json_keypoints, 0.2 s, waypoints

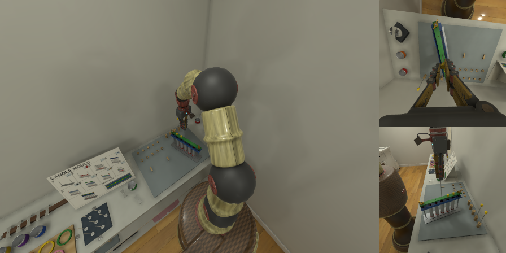R 539 -185 363, 0 -1 -100, -13 99 0, 11. Base. Camera 39 143 1057, 52 -39 -76, -60 -80 0
{"arm": {"points": [539.4, -184.4, 482.5, 540.9, -200.6, 362.6, 536.7, -169.5, 362.5]}, "base": [0.0, 0.0, 0.000]}

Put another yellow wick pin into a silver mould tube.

{"arm": {"points": [539.4, -186.3, 442.1, 541.1, -201.2, 322.2, 537.2, -172.8, 322.0]}, "base": [-0.1, -0.1, 0.000]}
